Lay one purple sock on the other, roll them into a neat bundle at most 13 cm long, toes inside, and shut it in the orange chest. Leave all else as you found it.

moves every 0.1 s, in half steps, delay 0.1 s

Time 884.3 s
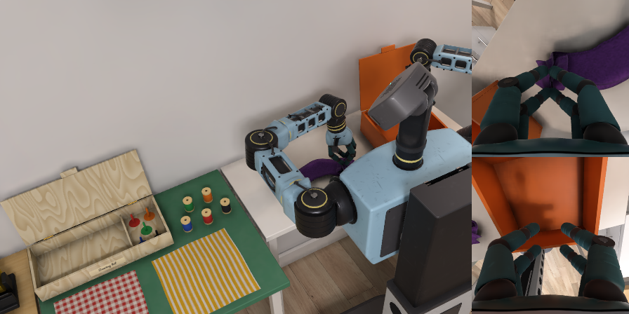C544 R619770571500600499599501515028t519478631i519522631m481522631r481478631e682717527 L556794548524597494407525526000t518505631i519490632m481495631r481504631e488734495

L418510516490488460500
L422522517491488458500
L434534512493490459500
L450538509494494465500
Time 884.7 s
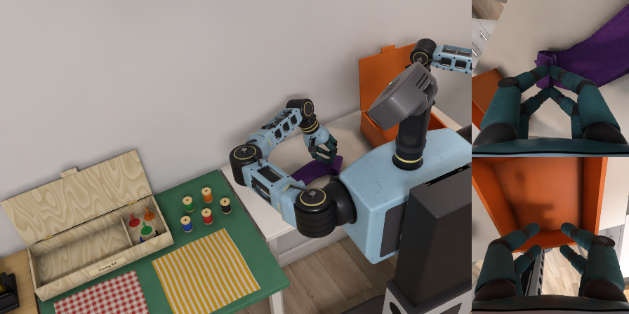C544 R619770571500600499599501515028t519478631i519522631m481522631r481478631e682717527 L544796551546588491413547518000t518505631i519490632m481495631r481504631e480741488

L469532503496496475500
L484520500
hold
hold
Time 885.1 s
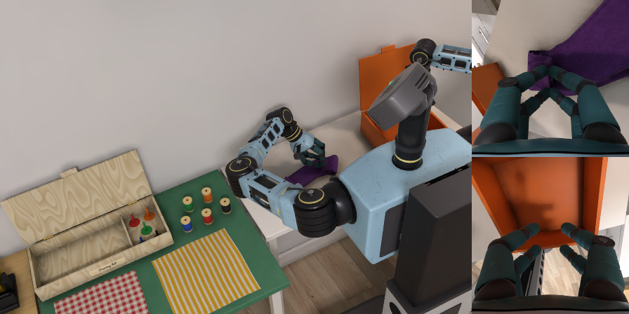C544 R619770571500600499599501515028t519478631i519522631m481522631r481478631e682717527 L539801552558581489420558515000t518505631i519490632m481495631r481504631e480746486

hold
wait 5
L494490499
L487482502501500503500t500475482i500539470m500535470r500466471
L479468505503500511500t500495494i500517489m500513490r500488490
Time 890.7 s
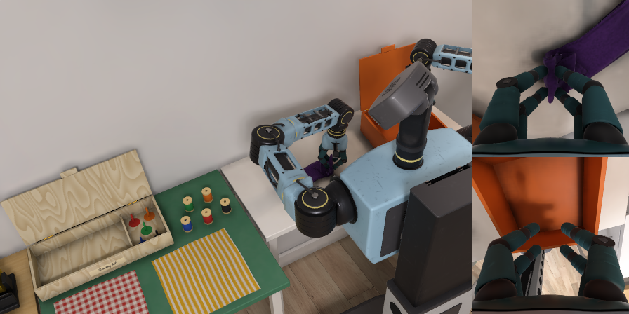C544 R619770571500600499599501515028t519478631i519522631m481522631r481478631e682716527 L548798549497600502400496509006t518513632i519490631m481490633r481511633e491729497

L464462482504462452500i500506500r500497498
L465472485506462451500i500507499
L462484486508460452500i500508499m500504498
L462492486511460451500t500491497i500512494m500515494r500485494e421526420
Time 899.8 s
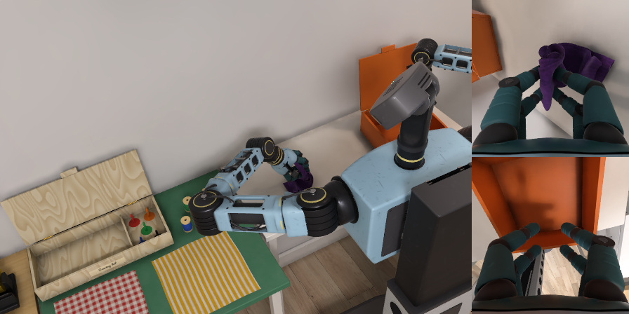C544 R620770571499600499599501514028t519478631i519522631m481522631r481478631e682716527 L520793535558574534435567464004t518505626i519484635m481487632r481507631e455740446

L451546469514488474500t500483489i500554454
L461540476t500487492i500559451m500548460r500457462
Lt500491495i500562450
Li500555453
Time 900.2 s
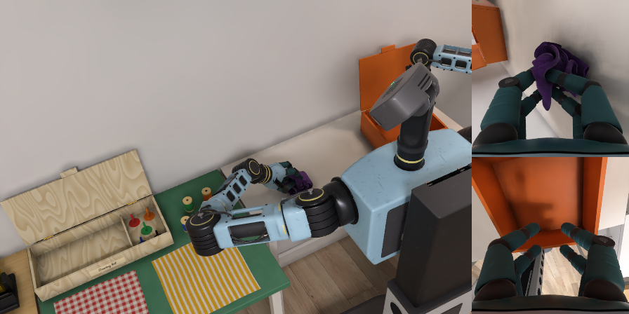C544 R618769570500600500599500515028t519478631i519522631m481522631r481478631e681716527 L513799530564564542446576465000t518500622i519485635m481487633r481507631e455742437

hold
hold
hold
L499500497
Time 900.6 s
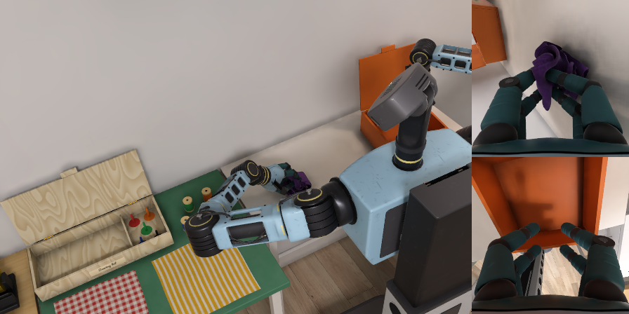C544 R619770571500600499599500515028t519478631i519522631m481522631r481478631e682716527 L514799531564565542445576465000t518501622i519485635m481487633r481507631e455742438

hold
hold
hold
R481498489500498500500t500489500i500511500m500511500r500489500 L497494496t500490496i500552458m500545464r500460467
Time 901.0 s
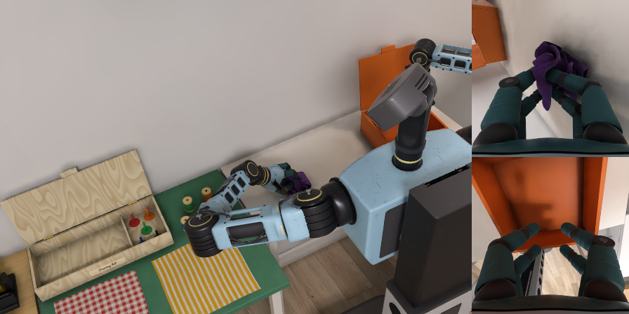C544 R619770571500600499599500515028t519478631i519522631m481522631r481478631e682716527 L513799531564565542445576465000t518501622i519485635m481487633r481507631e455742438

R458498481500494500500t500477500i500523500m500523500r500477500 L493490492501500498500t500504503i500532479m500527483r500480486
R425498470500490500500t500468500i500533500m500533500r500467500 L488486489t500523508i500499494m500496497r500511499
R402498462500488500500t500467500i500535500m500534500r500465500 L484482487500500500500t500530508i500483496m500482498r500525500
R389498457500486500500m500524499 L479472484492500510500t500526505i500477498m500478499r500527501
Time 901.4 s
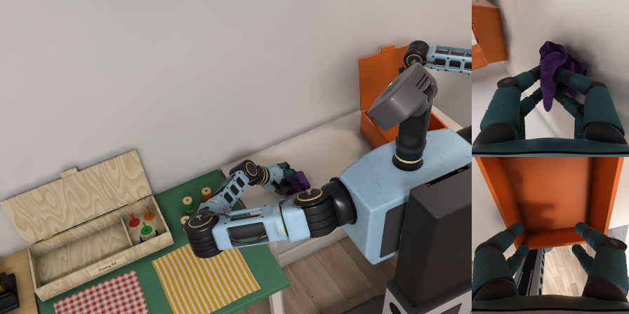C544 R610770567501600499598500519092t519445632i519553633m481553632r481447632e677713531 L512797530564565542446576465021t518521630i519484631m481483631r481516630e455741436

R383496456499486502500t500489499 L473458483487500520500t500516502i500480499m500482500r500521500
R382496453499486502500e412456548 L466436479480504532500t500504500i500492499m500493500r500508500e494458499
R382496453499486502500 L458416477479506539500t500498500i500499500m500499500r500501500e494452506
R380496452501486503500 L457400479480512537500r500498501
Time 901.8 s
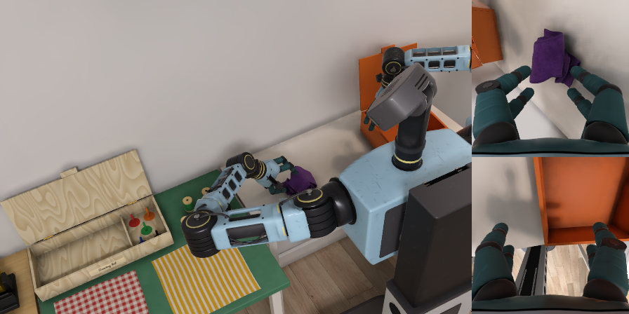C544 R591769560501600499597499526111t519434631i519566631m481565631r481434631e664706539 L507789527555576535435565460051t518534631i519466630m481467631r481534631e454736435

R379498454501486503500 L456392480483516534500r500498500
R380498452501486503500 L460388482485518531500
R381498455499484502500 L457390483486520529500r500499500
R382496453499484502500e386482517 L446402477486520529500
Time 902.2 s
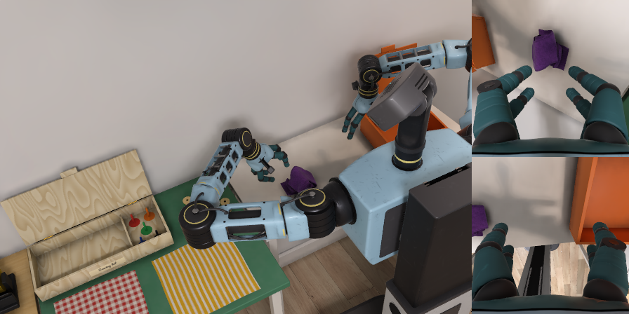C544 R572769553501600500594499534111t519434631i519566631m481565631r481434631e647702544 L499773524543587524422549461049t518532631i519467631m481467631r481532631e454730437

R381498455499486502500e384486512 L432422470486518529500
R380502452501486503500e383490504 L417450461486516529500
R382508453501488503500e384500500 L406472455487514527500
R384518454501490503500e382510494 L400488449486512526500
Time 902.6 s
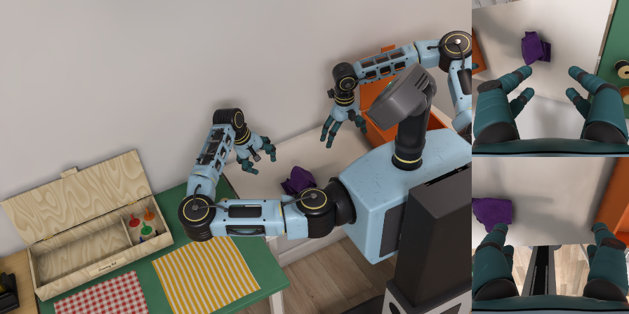C544 R553769546501600499591499541111t519434631i519566631m481565631r481434631e628700545 L487763518530594514412534466049t518532631i519467631m481467631r481532631e454726437

R385528455501492503500e385518489 L400496449486510526500
R389540457501494503500 L415498455487510523500
R392548459 L434500466490508518500
R396556461 L461498479
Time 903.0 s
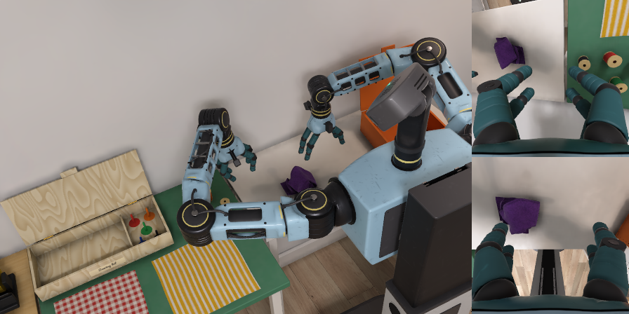C544 R537774541501600500590499544111t519434631i519566631m481565631r481434631e614702544 L473763512520598508408522469049t518532631i519467631m481467631r481532631e454726434

R402560462 L481500489496502507500
R417554468
R437544474
R463526484
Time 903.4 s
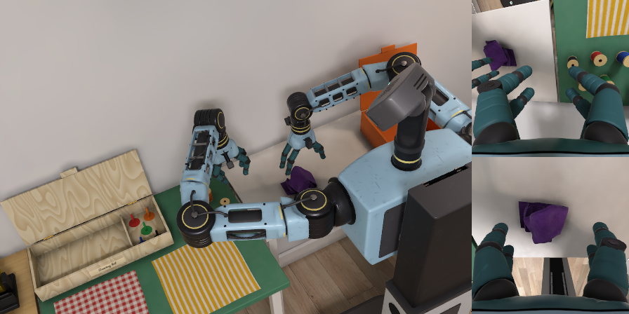C544 R521784534501600499589499545111t519434631i519566631m481565631r481434631e595711539 L469763510517598505406517470049t518532631i519467631m481467631r481532631e454725433

hold
R496504498
hold
L503498499
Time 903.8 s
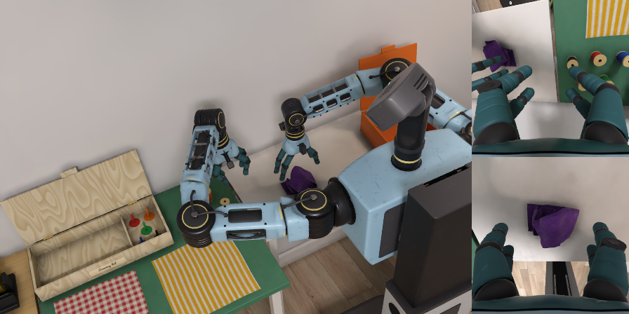C544 R518785533500600500589500545111t519434631i519566631m481565631r481434631e593712538 L469763510516599505406517470049t518532631i519467631m481467631r481532631e454725433

hold
hold
hold
R506498501 L504498500
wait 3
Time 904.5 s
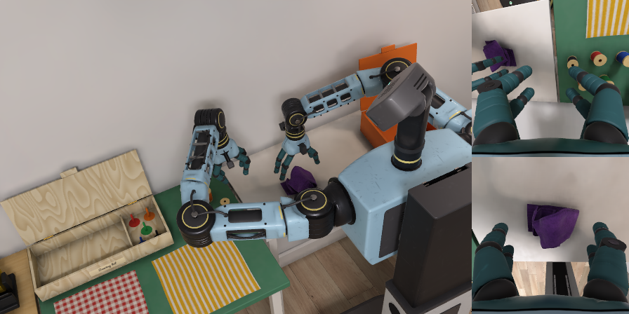C544 R519785534500600500589500545111t519434631i519566631m481565631r481434631e593712538 L469763510516599505406517470049t518532631i519467631m481467631r481532631e454725433

hold
R505514496
R509532491
R513552489
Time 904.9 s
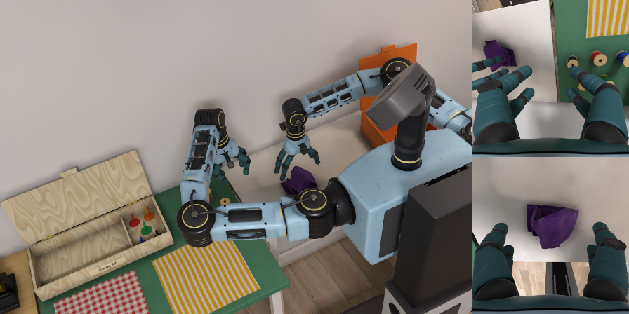C544 R519787533500600500589500545111t519434631i519566631m481565631r481434631e593713538 L469763510516599505406517470049t518532631i519467631m481467631r481532631e454725433

R514560487
R511560488
R509554491
R506548494
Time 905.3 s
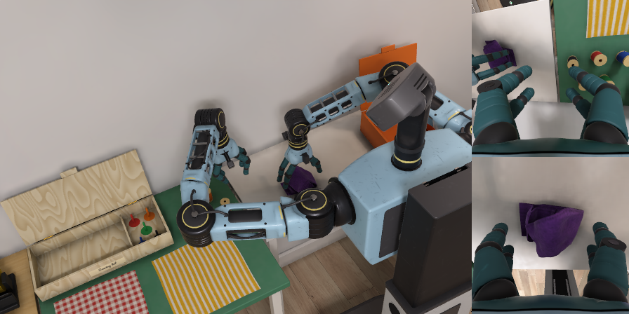C544 R520796532500600500589500545111t519434631i519566631m481565631r481434631e593715539 L469763510516599505406517470049t518532631i519467631m481467631r481532631e454725433

R505542496
R504536497
R504526497
R503516499
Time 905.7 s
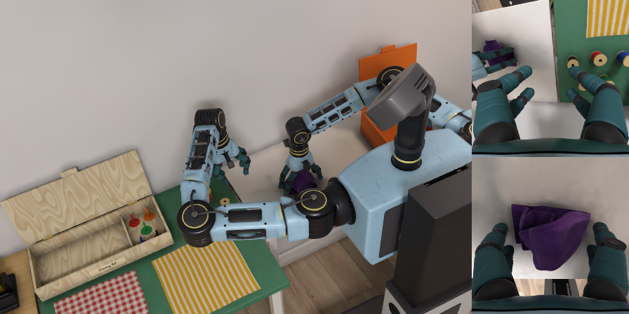C544 R521803532500600500589500545111t519434631i519566631m481565631r481434631e592720539 L469763510516599505406517470049t518532631i519467631m481467631r481532631e454725433

hold
R503502499
hold
hold
Rt500512500i500488500m500487501r500512500
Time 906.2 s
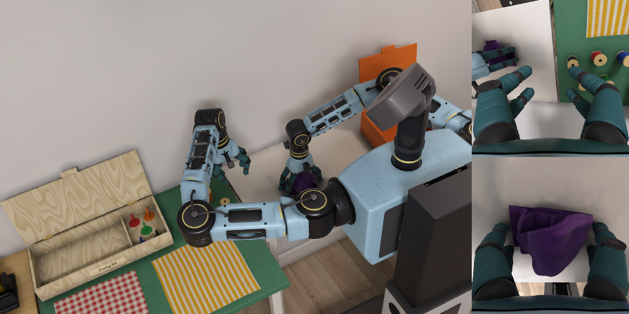C544 R521804531500600500589500545111t519434631i519566631m481565631r481434631e592720539 L469763510516599505406517470049t518532631i519467631m481467631r481532631e454725433

hold
Rt500510499i500490499m500489500r500510499
Rt500510499i500491499m500490499r500510499
Rt500511499i500490499m500490499r500511499
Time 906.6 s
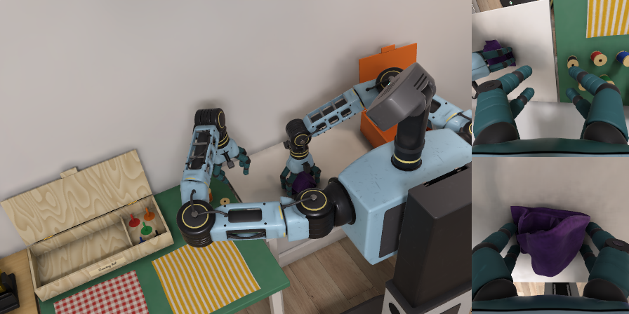C544 R521804531500600500589500545088t519448631i519553631m481551632r481447631e592720539 L469763510516599505406517470049t518532631i519467631m481467631r481532631e454725433

Rt500512500i500489500m500490500r500512500
Rt500513500i500488500m500488500r500512500
Rt500513500i500488500m500488500r500512500
Rt500512500i500488500m500489500r500512500
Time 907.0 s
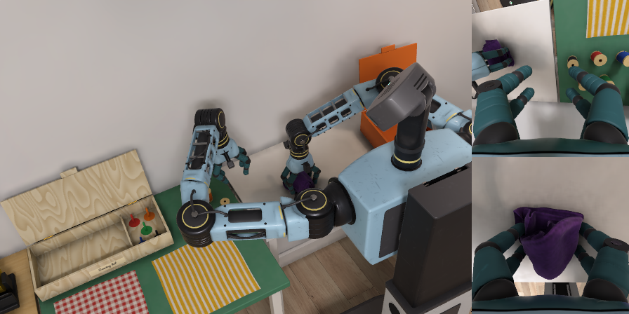C544 R521804532500600500589500545059t519464631i519540631m481538631r481461631e592720539 L469763510516599505406517470049t518532631i519467631m481467631r481532631e454725433

Rt500505500i500488500m500489500r500512500
Rt500505500i500494500m500495500r500505500
Ri500495500m500495500r500505500
Rt500506499i500491498m500490498r500509498
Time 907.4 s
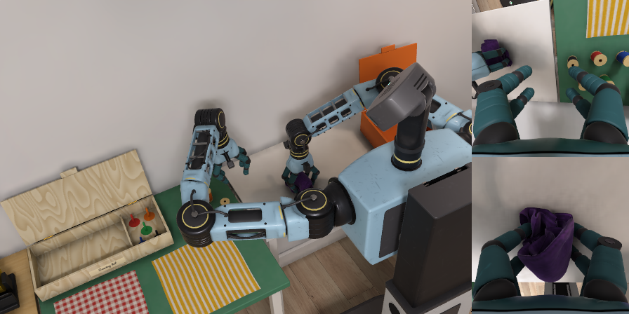C544 R521804532500600500589500545043t519471631i519531631m481530631r481470631e592720539 L469763510516599505406517470049t518532631i519467631m481467631r481532631e454725433

Rt500517495i500472491m500472491r500528491
Rt500525490i500462483m500462482r500538483
Rt500517494i500475490m500475489r500525490
Rt500507500i500491498m500488497r500512497
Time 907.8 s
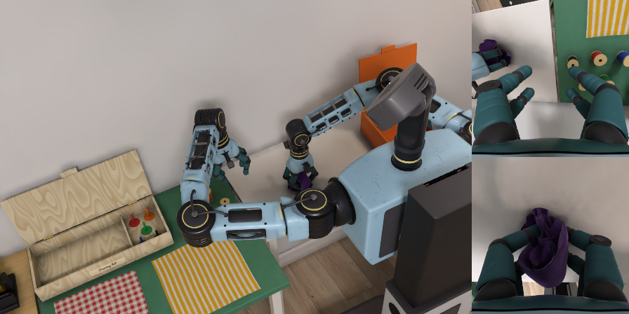C544 R521804531500600500589500545009t519486627i519511626m481513627r481487627e592720539 L469763510516599505406517470049t518532631i519467631m481467631r481532631e454725433

Rt500503501i500496500m500493499r500507499
Rt500501501i500499501m500496500r500504500
Rt500501501i500499501m500497500r500503500
Rt500500501i500500501m500498500r500502500
Ri500501500m500499500r500501500
Ri500500501m500499500r500501500
Ri500500501m500499500r500501500
Rt500500501i500500501m500499500r500500501
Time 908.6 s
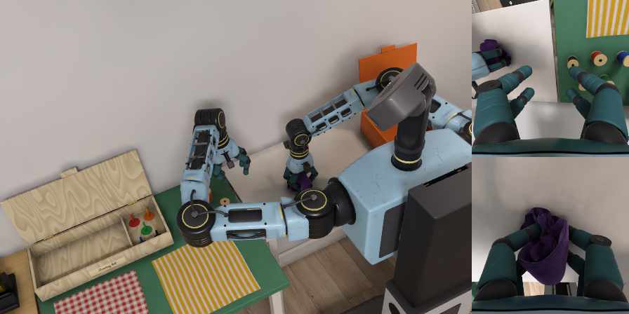C544 R521804532500600500589500545017t519484630i519517631m481516630r481484630e592720539 L469763510516599505406517470049t518532631i519467631m481467631r481532631e454725433

hold
Rm500499500
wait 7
R503490499
R503474499m500499500
R503452499
R503428499e508458498
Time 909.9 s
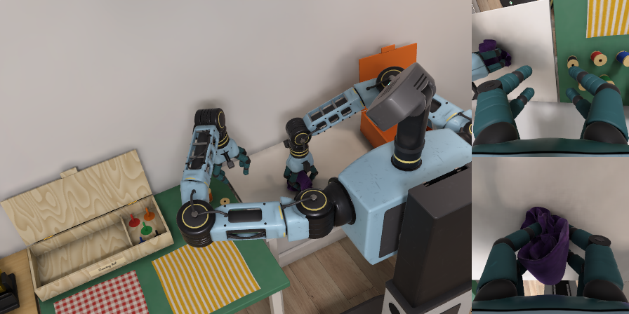C544 R521801532500600500589500545018t519483631i519518631m481517631r481482631e593719539 L469763510516598505406517470049t518532631i519467631m481467631r481532631e454725433

R504410500
R510404503
R520406509
R536414518
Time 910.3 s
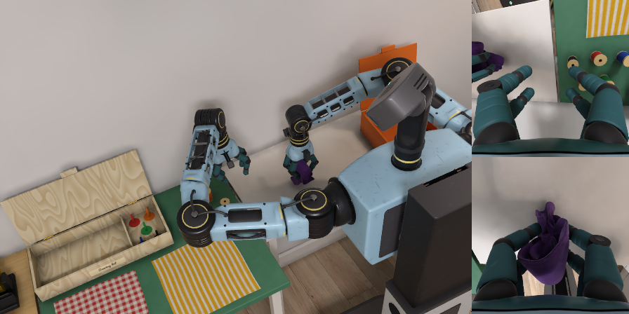C544 R522787532500600500589500545018t519483631i519518631m481517631r481482631e596710539 L469763510516598505406517470049t518532631i519467631m481467631r481532631e454725433

R554424527
R569438533
R577448538
R583456539
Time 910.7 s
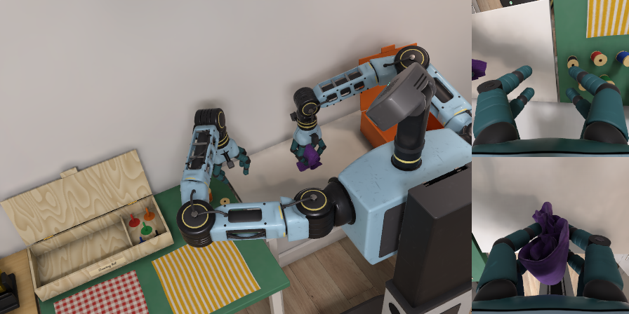C544 R529777536500600500589500545018t519483631i519518631m481517631r481482631e603706541 L469763510517598505406517470049t518532631i519467631m481467631r481532631e454725433

R585460540
R584460542
R577464538
R563470530
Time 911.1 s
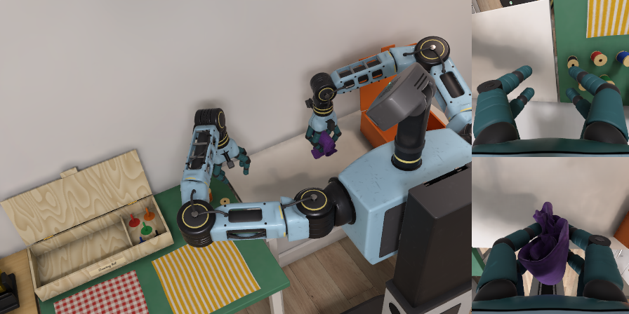C544 R543770543499600500590501545018t519483631i519518631m481517631r481482631e620701545 L469763510517598505406517470049t518532631i519467631m481467631r481532631e454725433

R546480521
hold
hold
hold
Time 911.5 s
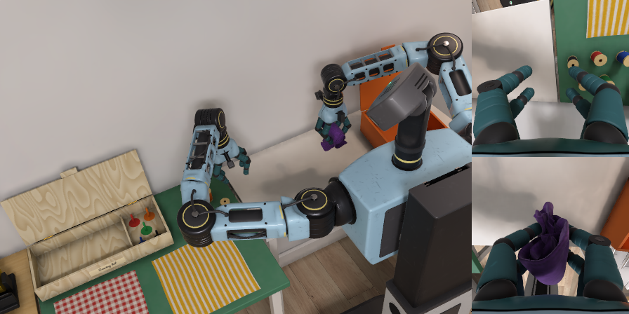C544 R549767546500600500589500545018t519483631i519518631m481517631r481482631e625701545 L470763510516598505406517470049t518532631i519467631m481467631r481532631e454725433

hold
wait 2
R518498508500512500500
R536496518500526500500e530492499
R560494528500546500500e552488497
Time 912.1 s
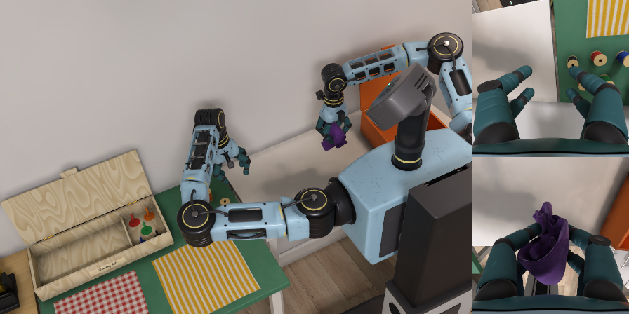C544 R550767547500600500591500542018t519483631i519518631m481517631r481482631e625701545 L469763510516598505406517470049t518532631i519467631m481467631r481532631e454725433

R578494536500562500500
R589494542500572500500
R592492544500576500500
R594492545498576499500
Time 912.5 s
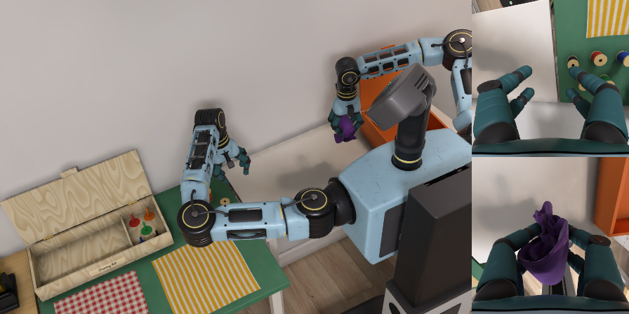C544 R563766553500600500600500505018t519483631i519518631m481517631r481482631e639699544 L470763510516598505406517470049t518532631i519467631m481467631r481532631e454725433

R596492546499576497500
R597494549499576497500e575500480
R600496551501578498500
R601496553501578498500
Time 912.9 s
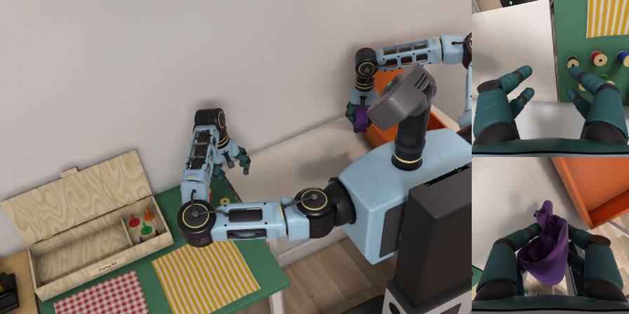C544 R578765561500600499593500464018t519483631i519518631m481517631r481483631e652699541 L470763510517598505406517470049t518532631i519467631m481467631r481532631e454725433

R604498555501578498500
R607500559499576497500
R609502563501576498500e566536479
R611504563501576498500
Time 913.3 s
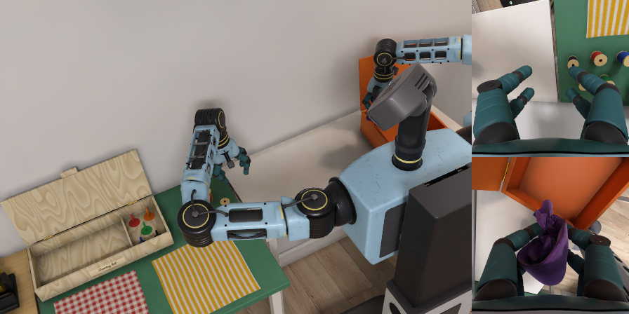C544 R592765569500600499574500433018t519483631i519517631m481517631r481483631e661701538 L470763510516598505406517470049t518532631i519467631m481467631r481532631e454725433

R609508563501576498500
R597528556499566497500e545544484
R581552544499554497500e532546492
R553576529502536496500
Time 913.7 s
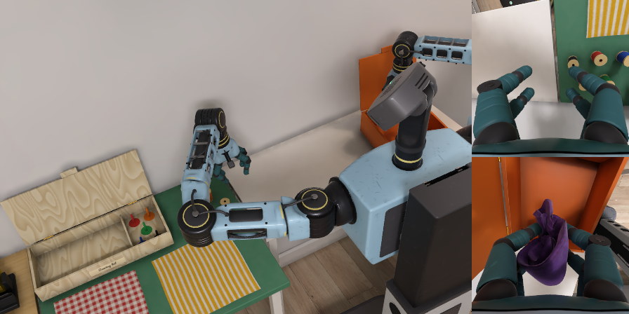C544 R610769580499600499539499408018t519483631i519517631m481517631r481483631e672710534 L470763510516599505406517470049t518532631i519467631m481467631r481532631e454725433

R528590515 L501498498
R511596506
R503596499e496536511
R503588495500500500500
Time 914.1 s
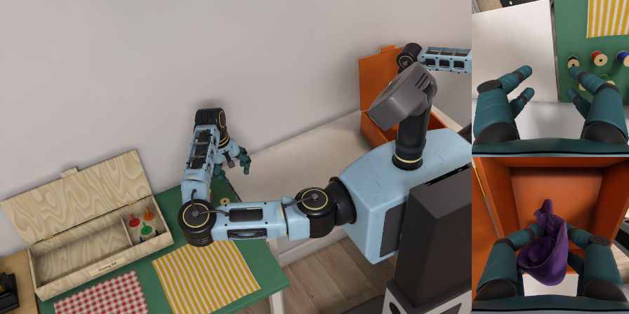C544 R613783582500600499531499405018t519483631i519517631m481517631r481483631e673715535 L470762510516599505406517470049t518532631i519467631m481467631r481532631e454725433

R503578490
R506564485
R506552481
R507542479
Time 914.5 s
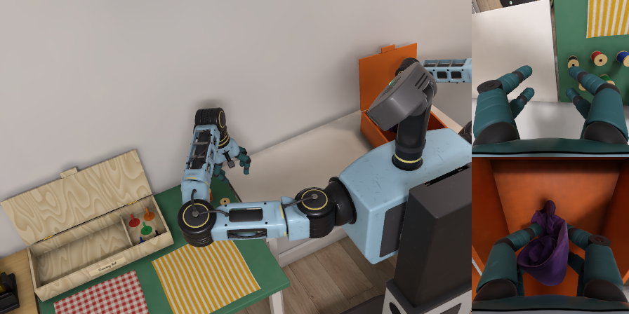C544 R614794581500600499531499405018t519483631i519517631m481517631r481483631e673719536 L470762510516599505406517470049t518532631i519467631m481467631r481532631e454725433

R507538479
R505532482
R505524487e506516497
Re506514497
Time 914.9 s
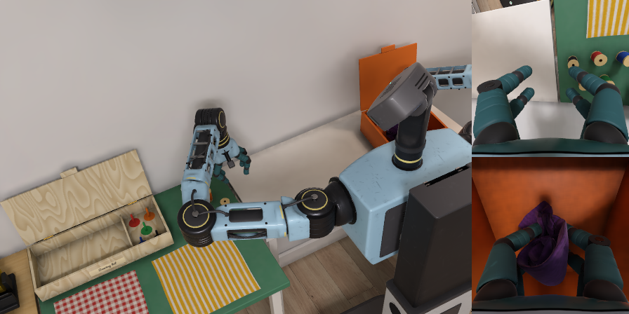C544 R615800578500600499531499405018t519483631i519517631m481517631r481483631e674722536 L470762510516599505406517470049t518532631i519467631m481467631r481532631e454725433

R503506495
hold
hold
hold
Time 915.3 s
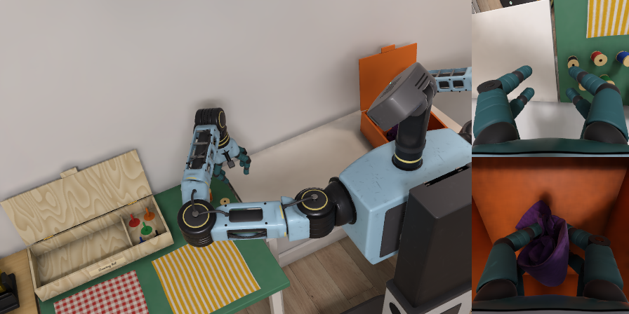C544 R615801577500600499531499405018t519483631i519517631m481517631r481483631e674723535 L470762510516599505406517470049t518532631i519467631m481467631r481532631e454725433

hold
hold
hold
R499500497
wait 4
R501498498t500495500i500505500m500505500r500496500
R501496498t500485501i500515501m500515501r500485501
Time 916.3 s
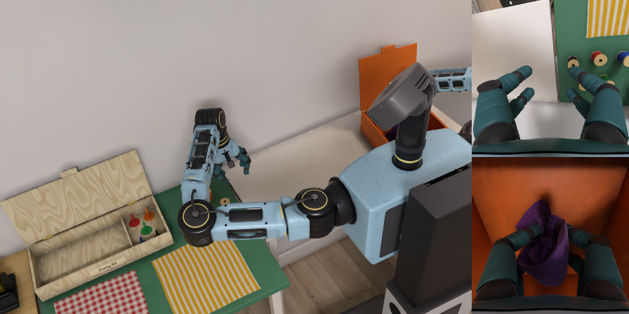C544 R615801577500600499531499405018t519483631i519518631m481517631r481483631e674723535 L470762510516599505406517470049t518532631i519467631m481467631r481532631e454725433

R501492498t500479500i500521500m500522500r500479500
R501486498t500482500i500518500r500482500
R501476498t500490499i500511499r500489499
R501462498
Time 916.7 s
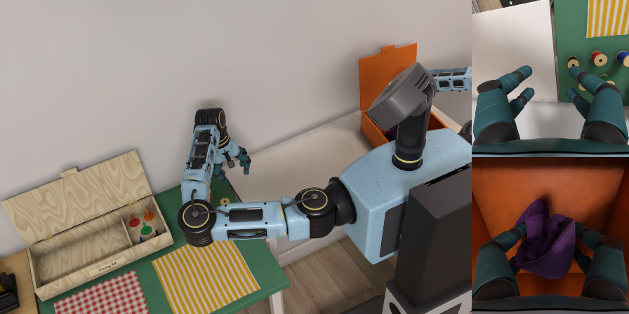C544 R615800577500600499531499405061t519461632i519538632m481538631r481462631e675723535 L470762510516599505406517470049t518532631i519467631m481467631r481532631e454725433

R501448498
R501428498
R500408500m500501500
R501392498
